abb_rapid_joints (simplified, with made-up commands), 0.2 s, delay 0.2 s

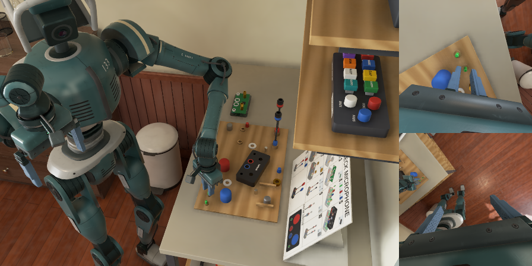R joints -8 131 41 110 -41 98 -138, 321 -265 533, 0 0 -100, 0 -100 0, 110. L joints 58 40 -91 101 -119 74 138, 392 155 42, -1 -1 -100, -95 31 0, 22. Torso joints 500. Base. Camera 931 -518 1152, -46 55 -69, 80 59 -6
T_ROB_R: MoveAbsJ [-8.0,131.0,41.4,110.3,-41.2,98.0,-137.5], v10, fine, tool0;
T_ROB_R: g_MoveTo 110.0;
T_ROB_L: MoveAbsJ [57.6,39.7,-91.1,101.5,-119.0,74.2,138.1], v10, fine, tool0;
T_ROB_L: g_MoveTo 22.3;
Set_torso [500.2];
Set_base [0.0,0.0,0.0];

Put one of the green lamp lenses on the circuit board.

T_ROB_L: MoveAbsJ [56.4,39.1,-91.5,99.9,-120.0,72.8,137.6], v40, fine, tool0;
Set_base [0.1,0.0,0.0];
